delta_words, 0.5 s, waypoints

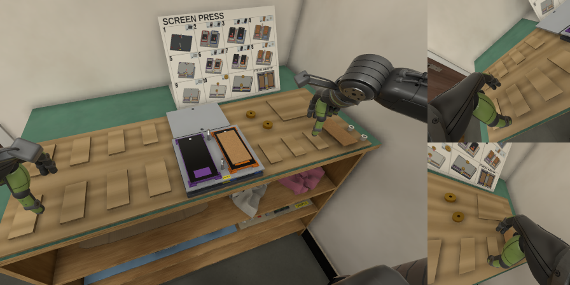R 284 387 453, 0 100 0, 25 0 97, 62, tips 15 9 125, 24 85 125, 7 86 126, -10 40 66, -22 39 59. L -339 360 225, 0 100 0, 33 0 -95, 76, tips 15 -1 124, 24 -92 125, 7 -92 125, -10 -40 66, -22 -39 59. Base. Head -19 46. Camera 466, 0 72 70, 100 0 0

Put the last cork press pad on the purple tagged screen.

R right 65 away 19 cw 37 close 1t500500500i500500500m500500500r500500500l500500500 L right 0 close 1t500500500i500500500m500500500r500500500l500500500 B500500500
